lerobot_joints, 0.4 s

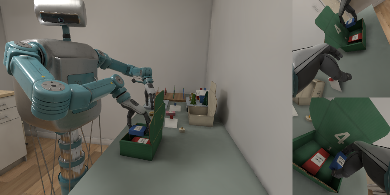R joints 69 27 -84 116 30 -90 84, 453 -60 114, 0 0 -100, 100 2 0, 65, tips 16 11 124, 20 93 127, 4 90 126. L joints 49 67 -54 121 72 -55 0, 422 226 138, 0 -1 -100, -66 75 -1, 65, tips 16 -7 124, 21 -87 126, 4 -87 126. Torso joints 369. Base. Camera 694 -694 412, -30 93 -23, 95 31 1
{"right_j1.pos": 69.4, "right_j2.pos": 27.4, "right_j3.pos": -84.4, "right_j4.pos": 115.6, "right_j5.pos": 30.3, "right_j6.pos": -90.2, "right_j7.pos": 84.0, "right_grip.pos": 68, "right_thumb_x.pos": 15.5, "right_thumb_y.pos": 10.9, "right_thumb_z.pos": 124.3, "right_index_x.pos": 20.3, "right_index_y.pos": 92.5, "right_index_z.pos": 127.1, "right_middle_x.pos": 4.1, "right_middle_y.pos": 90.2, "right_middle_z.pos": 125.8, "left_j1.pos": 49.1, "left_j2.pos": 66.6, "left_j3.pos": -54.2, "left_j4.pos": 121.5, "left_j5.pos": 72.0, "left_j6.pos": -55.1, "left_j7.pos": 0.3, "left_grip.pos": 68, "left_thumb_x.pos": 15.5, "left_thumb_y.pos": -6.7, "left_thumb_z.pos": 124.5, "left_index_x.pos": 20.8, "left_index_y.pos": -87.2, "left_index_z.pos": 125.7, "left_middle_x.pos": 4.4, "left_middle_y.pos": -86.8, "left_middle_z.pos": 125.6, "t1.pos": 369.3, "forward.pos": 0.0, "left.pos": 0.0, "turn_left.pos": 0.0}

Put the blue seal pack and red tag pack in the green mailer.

{"right_j1.pos": 68.4, "right_j2.pos": 27.4, "right_j3.pos": -85.0, "right_j4.pos": 114.9, "right_j5.pos": 29.1, "right_j6.pos": -89.2, "right_j7.pos": 84.1, "right_grip.pos": 53, "right_thumb_x.pos": 15.2, "right_thumb_y.pos": 20.7, "right_thumb_z.pos": 123.5, "right_index_x.pos": 20.3, "right_index_y.pos": 92.7, "right_index_z.pos": 127.2, "right_middle_x.pos": 4.6, "right_middle_y.pos": 79.6, "right_middle_z.pos": 124.8, "left_j1.pos": 49.1, "left_j2.pos": 66.4, "left_j3.pos": -54.3, "left_j4.pos": 121.4, "left_j5.pos": 71.9, "left_j6.pos": -55.3, "left_j7.pos": 0.3, "left_grip.pos": 68, "left_thumb_x.pos": 15.6, "left_thumb_y.pos": -6.4, "left_thumb_z.pos": 124.5, "left_index_x.pos": 20.8, "left_index_y.pos": -87.3, "left_index_z.pos": 125.7, "left_middle_x.pos": 4.5, "left_middle_y.pos": -87.0, "left_middle_z.pos": 125.6, "t1.pos": 369.2, "forward.pos": 0.1, "left.pos": 0.2, "turn_left.pos": 0.0}
